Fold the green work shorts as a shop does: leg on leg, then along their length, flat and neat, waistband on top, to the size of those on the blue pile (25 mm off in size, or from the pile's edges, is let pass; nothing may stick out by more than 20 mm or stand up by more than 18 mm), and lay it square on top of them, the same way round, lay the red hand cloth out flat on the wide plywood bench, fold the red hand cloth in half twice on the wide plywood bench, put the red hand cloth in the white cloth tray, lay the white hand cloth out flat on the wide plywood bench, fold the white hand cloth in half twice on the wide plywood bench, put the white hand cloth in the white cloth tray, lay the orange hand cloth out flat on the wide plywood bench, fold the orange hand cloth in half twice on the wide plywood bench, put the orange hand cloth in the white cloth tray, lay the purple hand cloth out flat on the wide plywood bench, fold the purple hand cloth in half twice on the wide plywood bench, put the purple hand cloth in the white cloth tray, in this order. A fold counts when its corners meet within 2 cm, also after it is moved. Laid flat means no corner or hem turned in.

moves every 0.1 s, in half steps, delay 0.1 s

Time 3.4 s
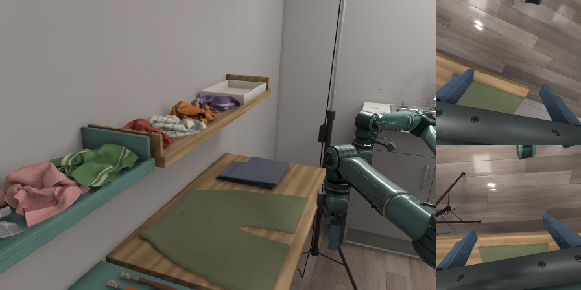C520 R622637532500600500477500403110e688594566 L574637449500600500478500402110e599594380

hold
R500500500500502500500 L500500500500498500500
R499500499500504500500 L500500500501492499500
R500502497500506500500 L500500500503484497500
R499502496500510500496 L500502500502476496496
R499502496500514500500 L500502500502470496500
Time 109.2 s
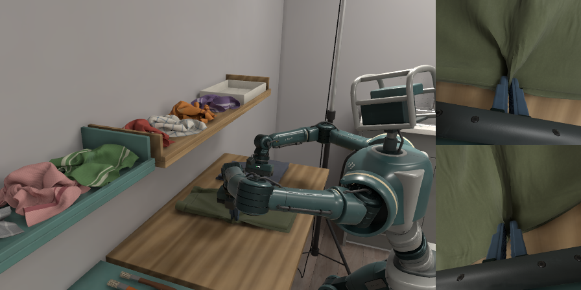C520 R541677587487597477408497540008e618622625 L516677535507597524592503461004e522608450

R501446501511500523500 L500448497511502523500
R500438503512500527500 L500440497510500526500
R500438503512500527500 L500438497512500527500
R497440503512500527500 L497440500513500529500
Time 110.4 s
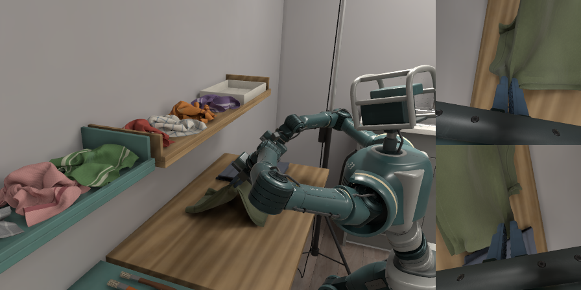C520 R538640589431572502431434529008e636609632 L514640536452573549569566470004e530598435

R488432511513500532500 L487432509513500532500
R485432514513500532500 L485432514513500532500
R485436516513500529500 L485436516515500530500
R485442522513502529500 L484444521515500530500e502486511
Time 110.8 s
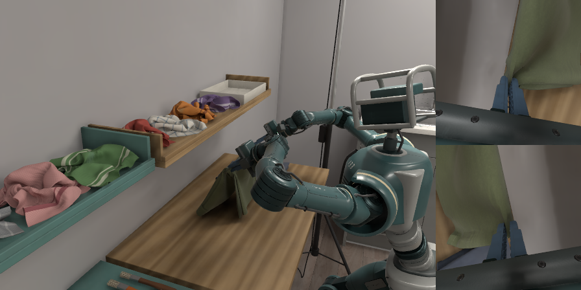C520 R536626591416554508448417522008e640606633 L511626538437554556551583477004e532595434

R485452528512502530500 L485454525513500529500
R486464541512500527500 L487462539512500527500
R490474551511500523500 L488472549509498524500
R493482545508500517500 L493482542508500517500
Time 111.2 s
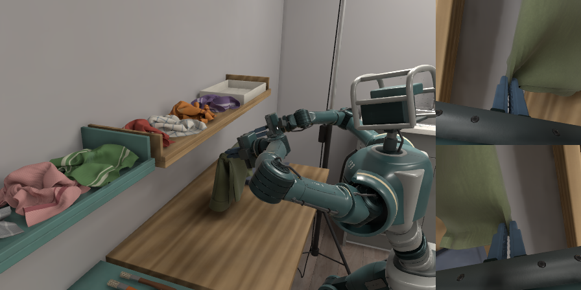C520 R532616599407535512467407514006e643608634 L508616546428534560533593486004e531593438

R496490531505500511500 L496490528505500511500
R498494513 L497496511
hold
hold
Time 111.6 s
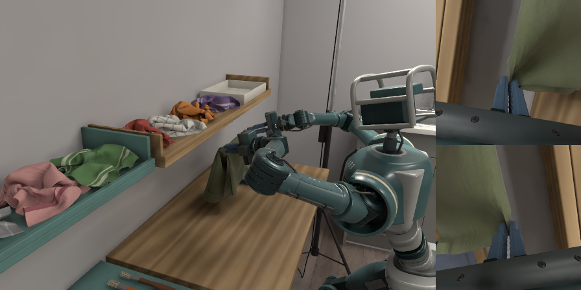C520 R532614604405528513473404511006e647611636 L507614551425527561526596489004e529591446

hold
L500500500
hold
hold
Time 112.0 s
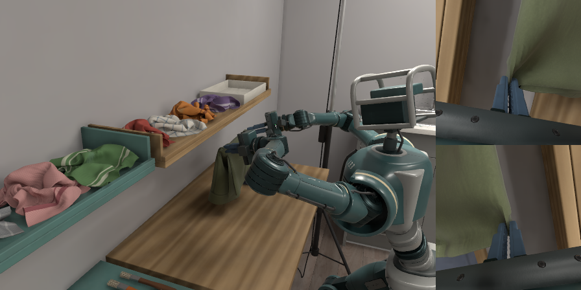C520 R532614604405528513473404511006e647611636 L507614551426528561526596488004e529591445

hold
hold
hold
hold
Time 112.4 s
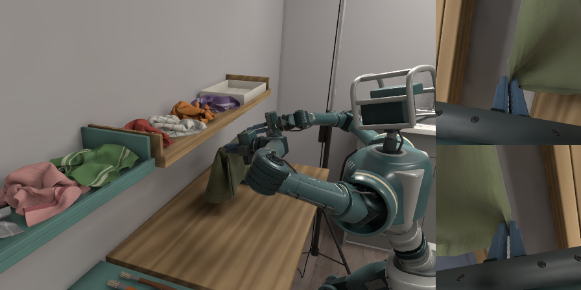C520 R532614604405528513473404511006e647611636 L507614551426528561526596488004e529591446

hold
hold
hold
hold
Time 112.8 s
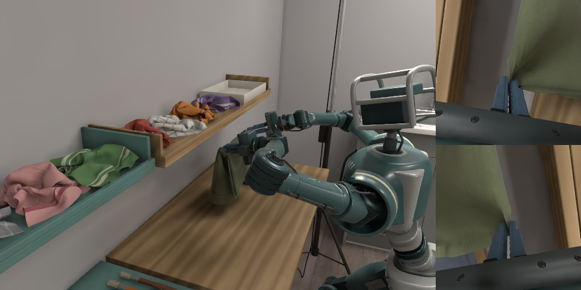C520 R532614604405528513473404511006e647611636 L507614551426528561526596488004e529591446

hold
hold
hold
hold
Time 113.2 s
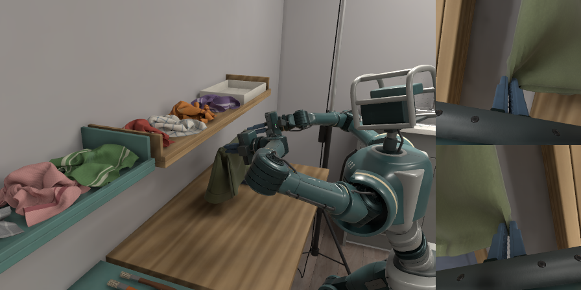C520 R532614604405528513473404511006e647611636 L507614551426528561526596488004e529591446

hold
hold
hold
hold
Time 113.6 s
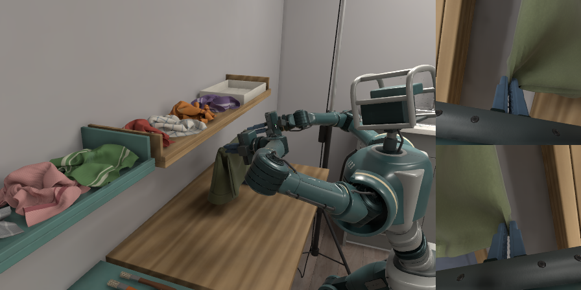C520 R532614604405528513473404511006e647611636 L507614551426528561526596488004e529591446

hold
hold
hold
hold
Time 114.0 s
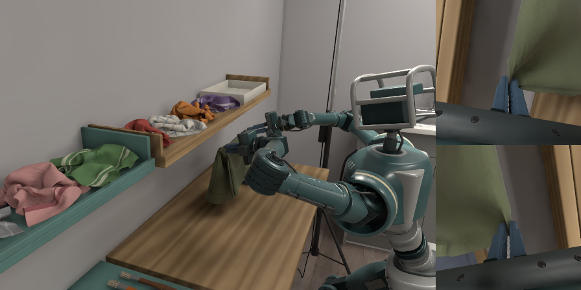C520 R532614604405528513473404511006e647611636 L507614551426528561526596488004e529591446

hold
hold
hold
hold
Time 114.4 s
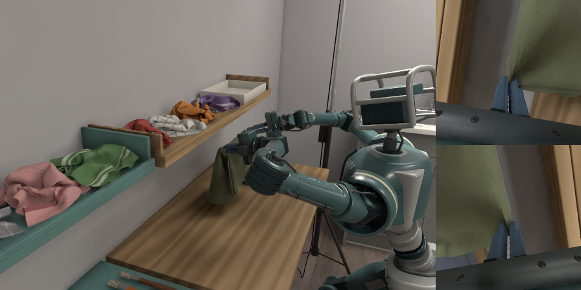C520 R532614604405528513473404511006e647611636 L507614551426528561526596488004e529591446

hold
hold
hold
hold
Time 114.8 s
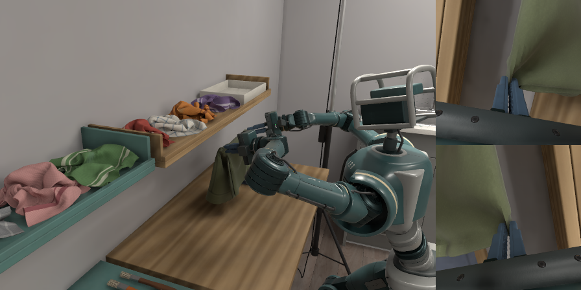C520 R532614604405528513473404511006e647611636 L507614551426528561526596488004e529591446

hold
R506486503501500504500 L504488502501500504500
R510474507503500509500 L510474505503498506500
R518466513502502511500e524494502 L518466510504496510500
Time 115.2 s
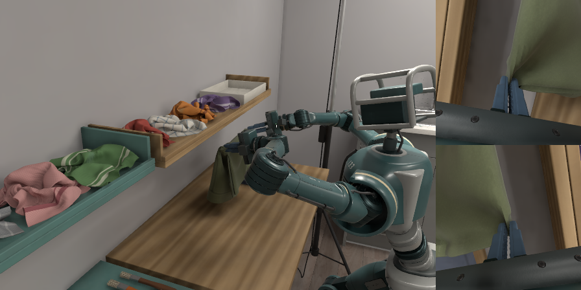C520 R532612604404526513475404510006e647611636 L507613551425526561525596489004e529591446

R522466521504502513500 L521466516505496511500
R522474526505500511500 L522476523504496510500e506474538
R523486533504500507500 L522486532503496509500
R526494542503502506500 L523492539503496509500
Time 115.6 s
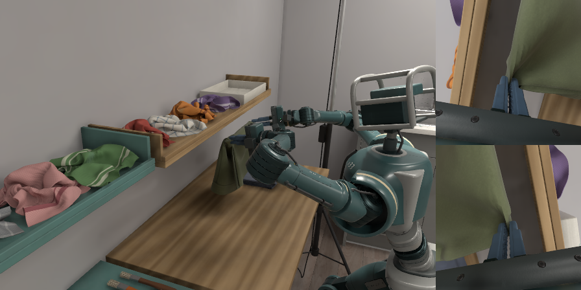C520 R537606609403518514483402507006e654611637 L512607556422519560518598492004e530587452

R525496545503502509500 L523496542503496509500
R520496539 L521496537
R515498530501500504500 L515498527501498504500
R508498514 L507498513
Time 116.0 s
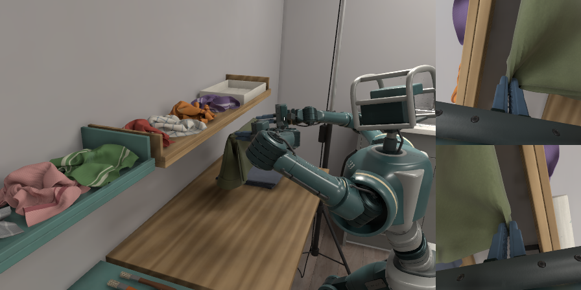C520 R541605618402513515487401506006e662614637 L517605565420514558513599494004e531583464

L501500504
hold
hold
hold
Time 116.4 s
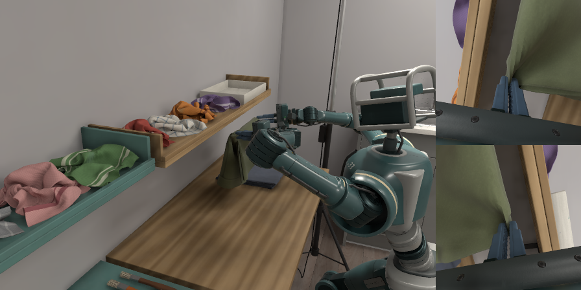C520 R542606619402513515488401506006e664614637 L517606566420514558513599494004e531583467

hold
hold
B501497500
B502490500
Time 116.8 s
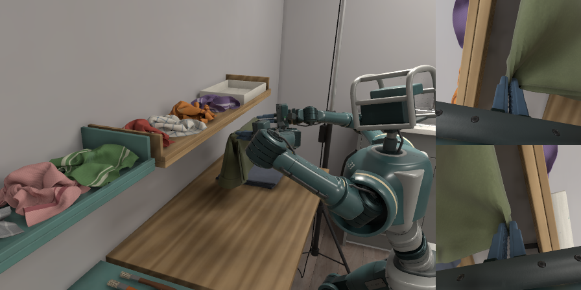C520 R542606619402513515488401506006e664614637 L517606566420514558513599494004e531583467

B503481500
B504475500
B505473500
B505474500
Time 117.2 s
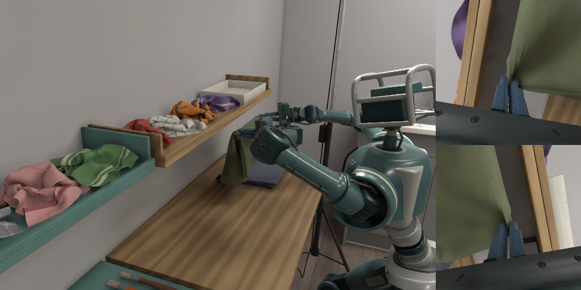C520 R546606627402513515488401506006e667614644 L521606574420514558513599494004e534583474

B504479500
B502487500
R500498500
hold
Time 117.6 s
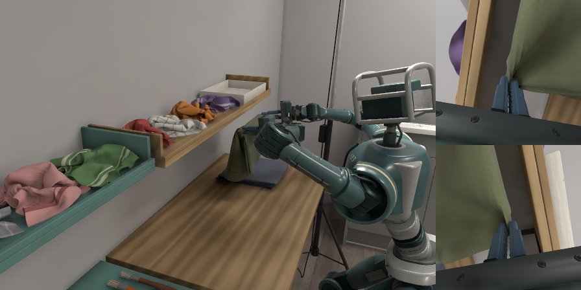C520 R549606635402513515488401506006e671614653 L524606582420514558513599494004e538583483

hold
hold
hold
hold
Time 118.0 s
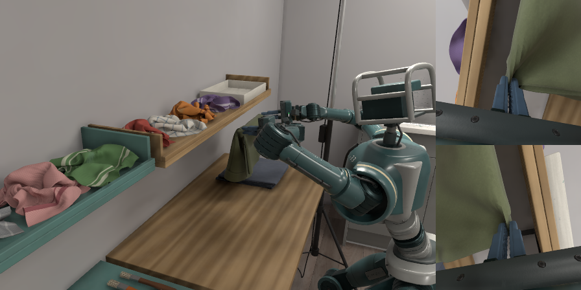C520 R549606634402513515488401506006e671614652 L524606581420514558513599494004e537583482

R500500500 L500500500500500500500
hold
hold
hold
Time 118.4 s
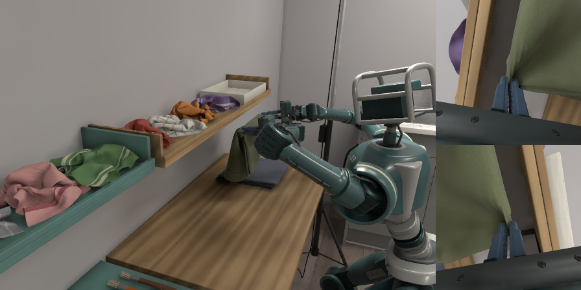C520 R549606634402513515488401506006e671614653 L524606581420514558513599494004e537583482

hold
hold
R505498509501500501500 L504498507501498501500
R509498519501500504500 L509498519501498504500
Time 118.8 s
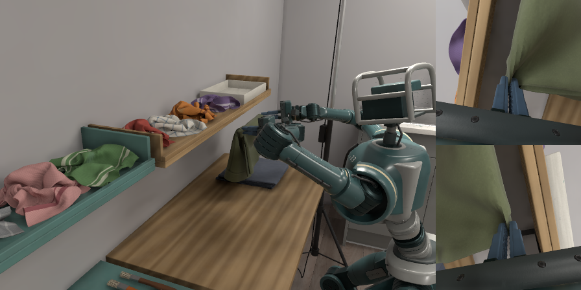C520 R549606634402513515488401506006e671614653 L524606581420514558513599494004e537583482

R514498536503502509500 L513498534503496509500
R517498547505502511500 L515498546505494511500
R517498553505504511500 L518498552507494513500
R515496554505504511500 L517498553507494513500
